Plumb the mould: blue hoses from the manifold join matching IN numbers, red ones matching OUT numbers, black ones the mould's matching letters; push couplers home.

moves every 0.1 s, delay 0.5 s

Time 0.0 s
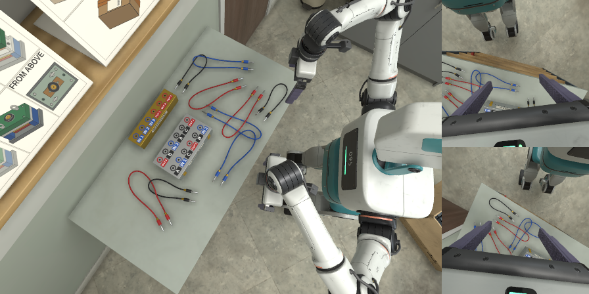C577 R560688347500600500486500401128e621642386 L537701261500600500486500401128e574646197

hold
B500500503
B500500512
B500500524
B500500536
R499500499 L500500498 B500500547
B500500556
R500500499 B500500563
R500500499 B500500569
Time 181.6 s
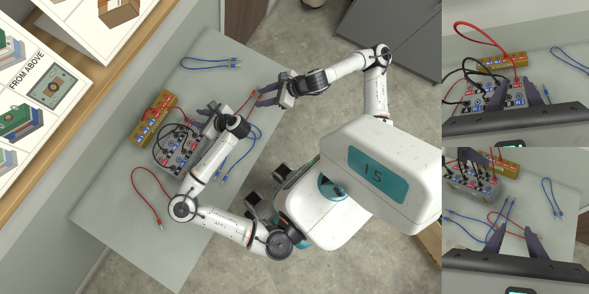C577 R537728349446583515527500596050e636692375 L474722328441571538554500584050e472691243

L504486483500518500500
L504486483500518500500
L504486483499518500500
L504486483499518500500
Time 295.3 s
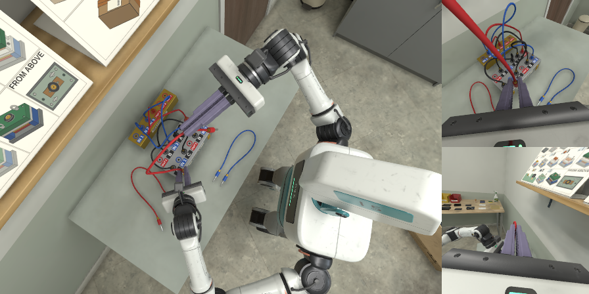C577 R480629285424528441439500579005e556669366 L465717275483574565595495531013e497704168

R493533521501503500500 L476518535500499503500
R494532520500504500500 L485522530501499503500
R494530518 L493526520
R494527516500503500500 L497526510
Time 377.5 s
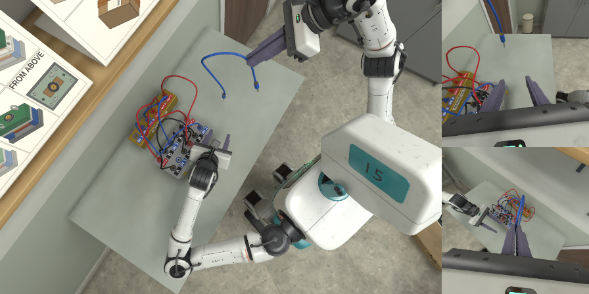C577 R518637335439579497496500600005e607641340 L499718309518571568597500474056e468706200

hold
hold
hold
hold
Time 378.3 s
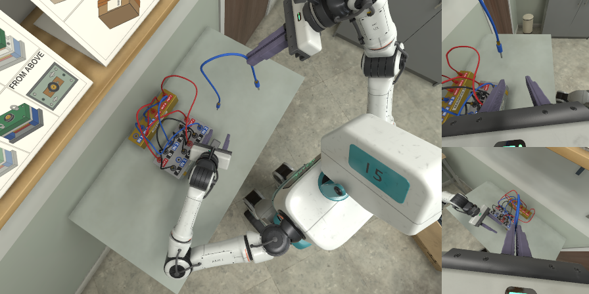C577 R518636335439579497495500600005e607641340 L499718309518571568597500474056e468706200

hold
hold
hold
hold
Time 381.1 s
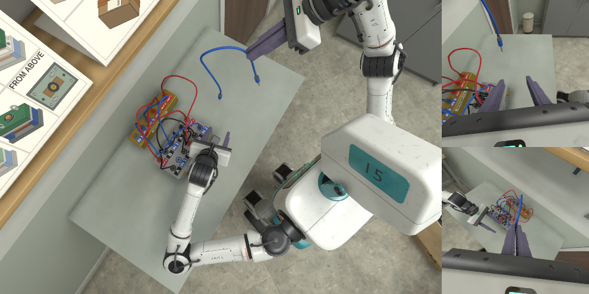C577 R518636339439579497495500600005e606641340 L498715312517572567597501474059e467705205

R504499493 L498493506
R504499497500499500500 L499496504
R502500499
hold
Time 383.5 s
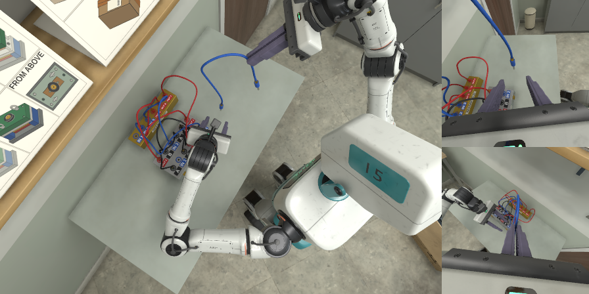C577 R518636335439579497494500600005e607641340 L496708319514575565596505474059e466701217

hold
hold
hold
hold
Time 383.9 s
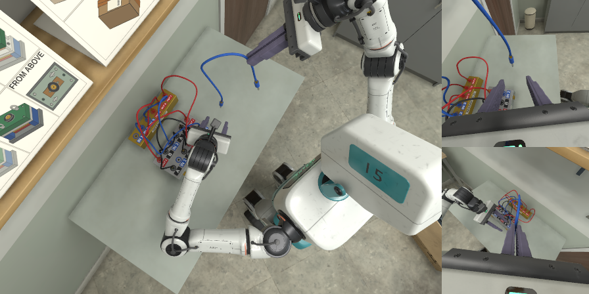C577 R518636335439579497494500600005e607641340 L496708319514575565596505474059e466701217

hold
hold
hold
hold
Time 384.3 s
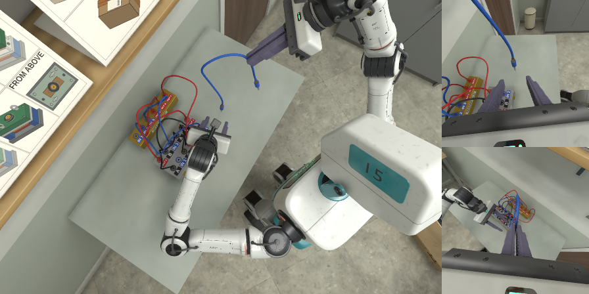C577 R518636335439579497494500600005e607641340 L496708319514575565596505474059e466701217

R500500501 L501499503500500500483
R500500502 L502498507
R500500503 L503498512
L504498516501500501500
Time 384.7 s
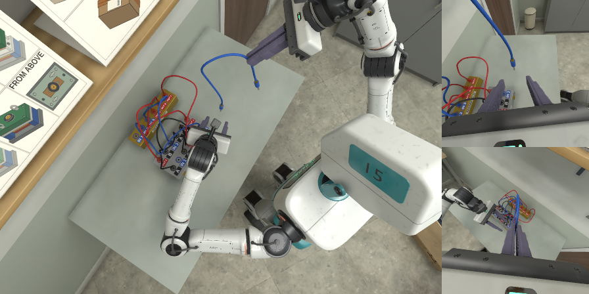C577 R518636335439579497494500600005e607641340 L496708319514575565596505474059e466701217

R500500499 L504498516
R501499497 L505498514501500500500
R501499497 L504499513
R500500497 L503501512
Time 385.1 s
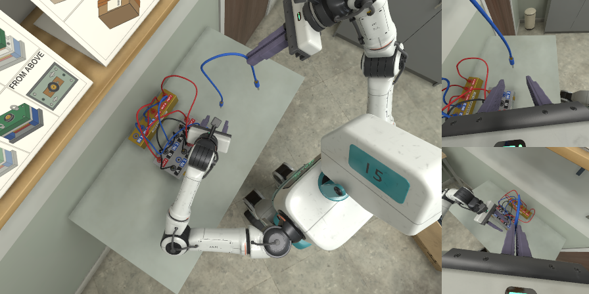C577 R518636336439579497494500600005e607641340 L497708320514575565596505474059e466700219

L503501512
L503500511
R500499501 L504500511
R500499502 L503501510
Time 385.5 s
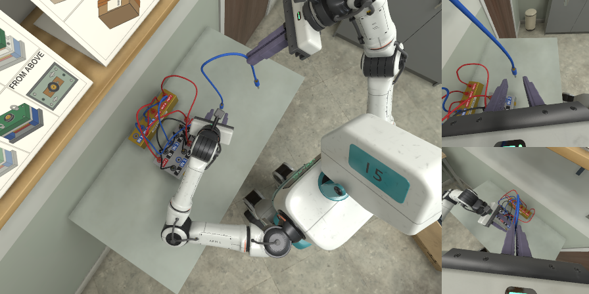C577 R518636335439579497494500600005e607641340 L498707327513574565596506474042e466699225

L502501508
L501500505
hold
hold
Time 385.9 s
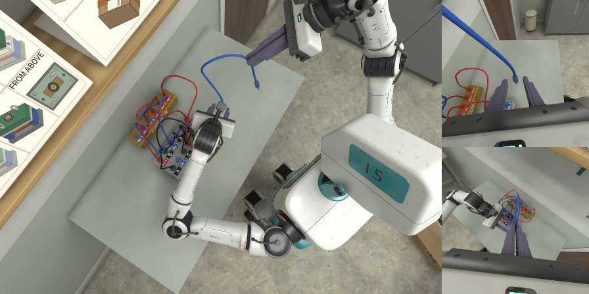C577 R518636335439579497494500600005e607641340 L500707332513574565596505474042e467699230

L500500500500500500460
R500500500 L500500500500500500460
L500500500500500500460
hold
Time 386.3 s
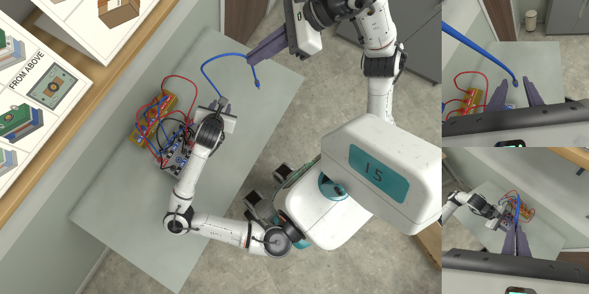C577 R518636335439579497494500600005e607641340 L501707336513574566596506474042e467699234

hold
L500500500500500500480
hold
hold
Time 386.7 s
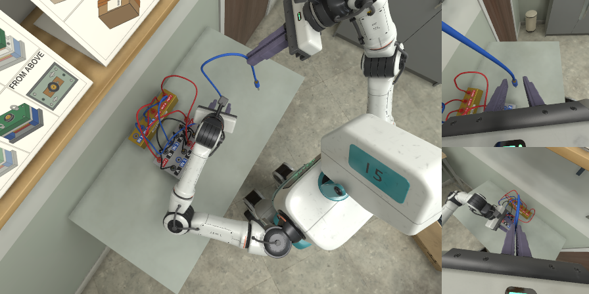C577 R518636335439579497494500600005e607641340 L501707336513574566596506474042e467699234

hold
hold
hold
hold
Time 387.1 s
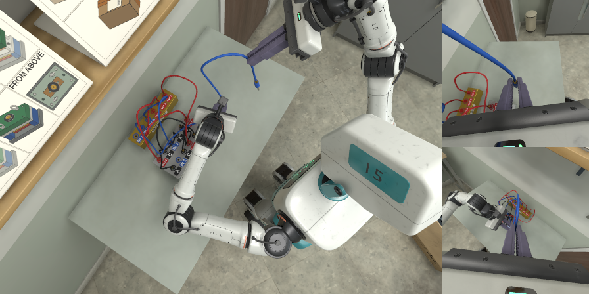C577 R518636335439579497494500600005e607641340 L501707336513574566596506474013e467699234

R498503498 L496499496
R495506496500498500500 L490499490
R493509494500497500500 L481498482500499499500
R491512492500496500500 L473496475
R489514491500496500500 L466494468501498498500
R488516490500495500500 L462494464
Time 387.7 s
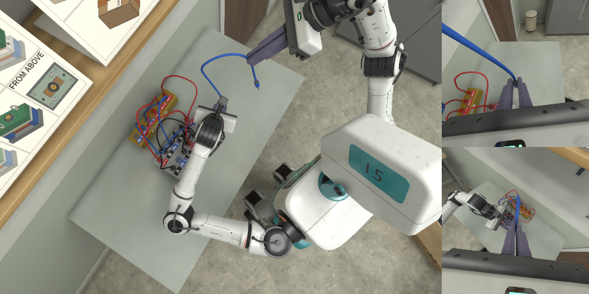C577 R518636335439579497494500600005e607641340 L501707336513574566596506474013e467699234

R486519489500494500500 L460494463500498499500
R485520488499493501500 L460494463500498498500
R484523486499493500500 L460494463
R483524485500492500500 L461495463500498499500
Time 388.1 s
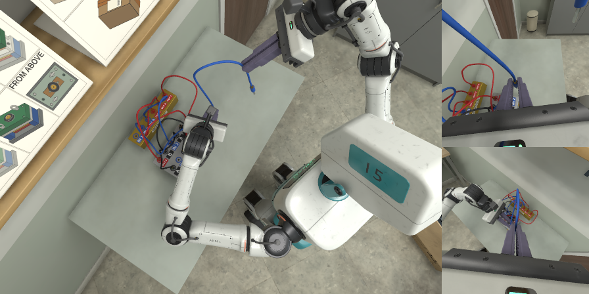C577 R515641332439579494490500599005e606643342 L491706326513574566597505475013e466700225

R481525484500492500500 L463498465500498499500
R481526484500492500500 L467503469500498499500e506498475
R481526485500492500500 L474515477e508500474
R482525485500492500500 L483528484500499499500
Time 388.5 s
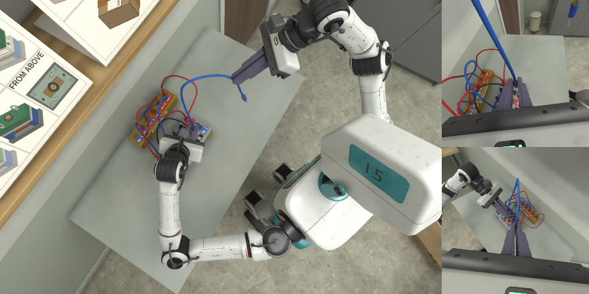C577 R509649327439579488480500598005e603647345 L474703310514572568598502478013e466701208

R483523485500493500500 L491540492
R484522487500493500500 L497546497
R485521488500494500500 L500545500
R486519489500494501500 L500541500
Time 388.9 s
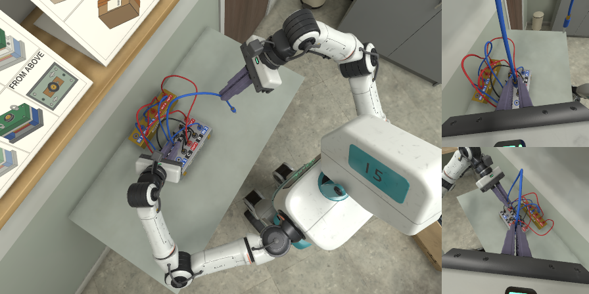C577 R500660320442579481469500595005e598653347 L459703295513572568598501481013e469701195

R489516490500495501500 L500536500
R491512492500496500500 L500530500
R494508495 L501520500
R497505497500499500500 L500512499
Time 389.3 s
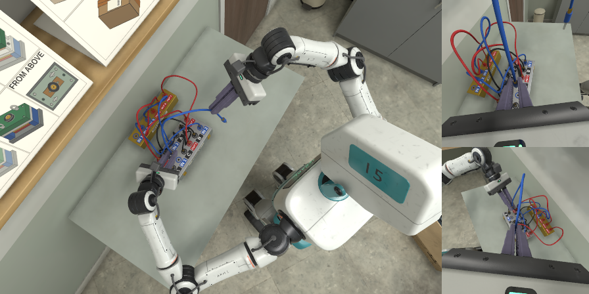C577 R493671314444579474458500591005e592659347 L455721292513572568598500481013e473703184

L500506500
hold
hold
hold
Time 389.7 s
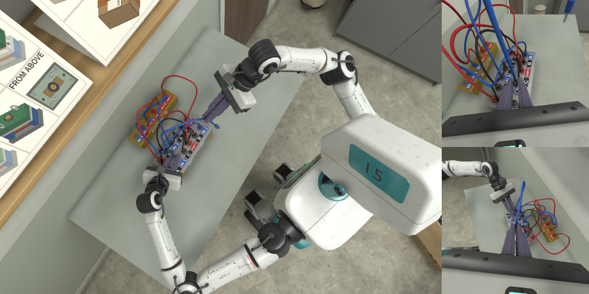C577 R489677310446579471452500588005e587663346 L455735292513572568598500481013e476705179

L500499500
hold
L500501499
L498506499
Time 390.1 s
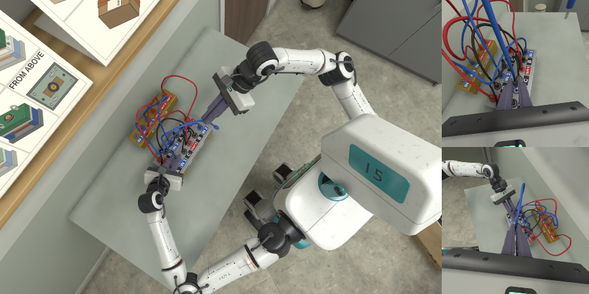C577 R488678309446579470451500587005e587663346 L455738292513572568598500481013e476705179

L497510499501500500500
L497512500
L499512501
L500511501
L500510500
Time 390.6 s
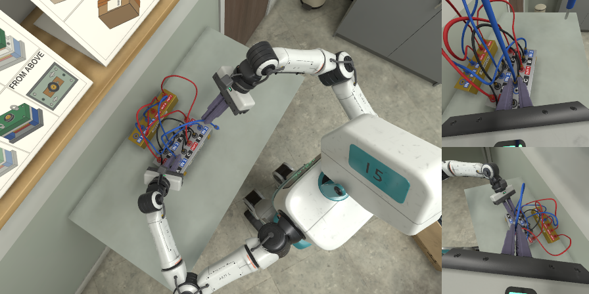C577 R488678309446579470452500587005e587663346 L455738292513572568598500481013e476705179

L500505500
hold
hold
L500508499499500499500
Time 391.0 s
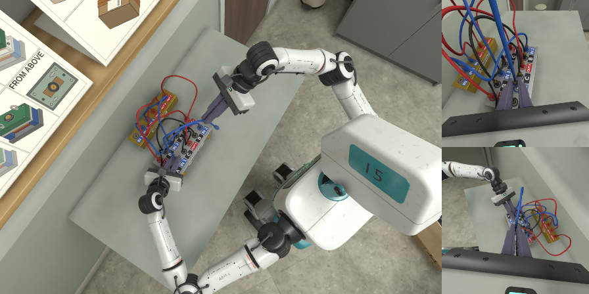C577 R488678309446579470452500587005e587663346 L454743292513571569598500481013e477705178

L500517499498500499500
L501525498496501499500
L501532496494501499500
L501538495494501498500
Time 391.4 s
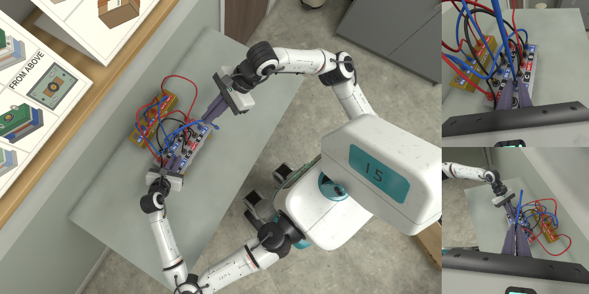C577 R488678309446579470452500587005e587663346 L454745292513571569598500481013e477705178

L501542494494501497500
L501542494493501496500
hold
hold
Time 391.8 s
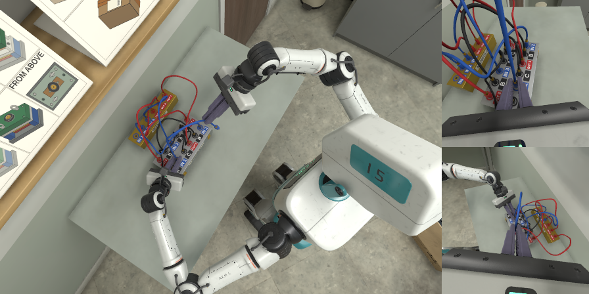C577 R489678309446579471451499587005e587663346 L454748292513572568598500481013e477706178

hold
L500518497499501496500
L499501499502500497500
L499498499503501497500
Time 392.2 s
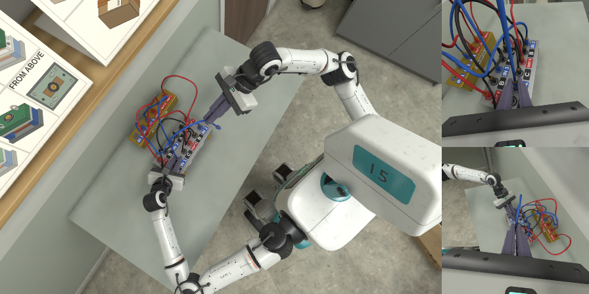C577 R489677309446579471452499587005e587663346 L454750292512573567598502481013e476707179

L499499499503501498500
L499502500
hold
L499502500501501498512
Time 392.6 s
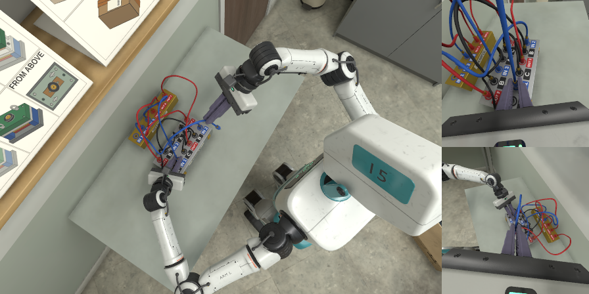C577 R489678309446579471452499587005e587663346 L454750292511573567598502482013e477706178

R499501500
hold
hold
hold
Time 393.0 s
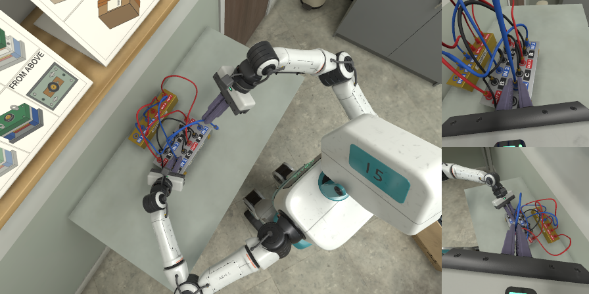C577 R488678309446579470452500587005e587663346 L454749292512572568598501482013e477706178

hold
hold
L500500500500500500500
L500494500
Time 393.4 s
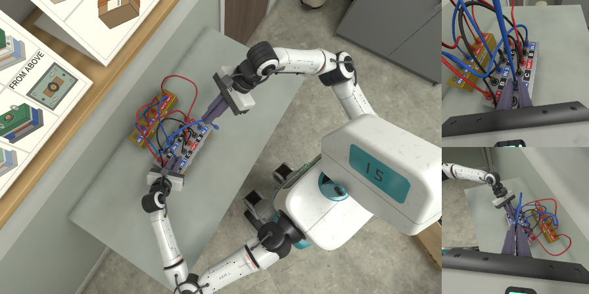C577 R488678309446579470451500587005e587663346 L454748292513572568598501481013e477706178

L500490501500499500500
L500488502
L501492501500500501500
hold
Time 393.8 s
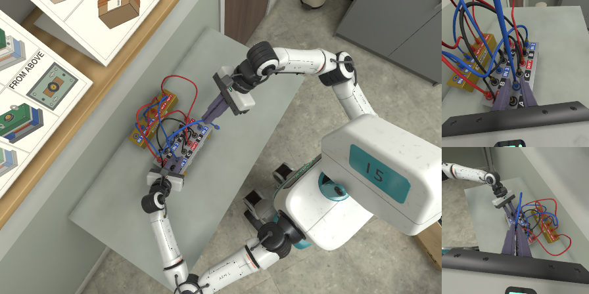C577 R488678309446579470452500587005e587663346 L454748292513571569598501481024e477706178

hold
L500500500500500500475
hold
hold
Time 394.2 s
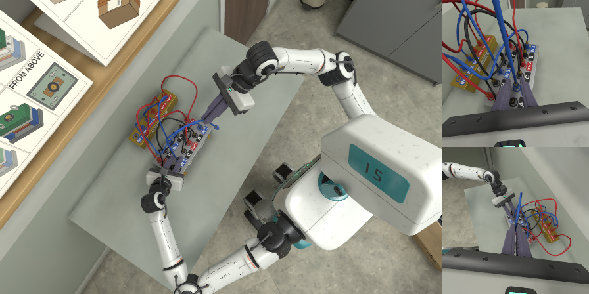C577 R488678309446579470452500587005e587663346 L454744292512572569598501482025e477705178

hold
hold
hold
hold
